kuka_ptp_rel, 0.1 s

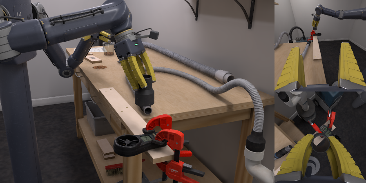R joints 84 58 -74 91 -147 104 23, 699 -483 202, 40 -18 -90, -41 -91 0, 41. L joints 8 30 14 138 -102 85 -47, 407 175 250, 28 -96 -7, -95 -29 11, 110. Camera 732 -1342 478, -6 94 -33, 100 7 0

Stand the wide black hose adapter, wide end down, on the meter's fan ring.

R: PTP_REL {A1 -0.87, A2 1.90, A3 0.36, A4 -0.37, A5 0.60, A6 -1.04, A7 -0.39}
R: GRIP(31.2)
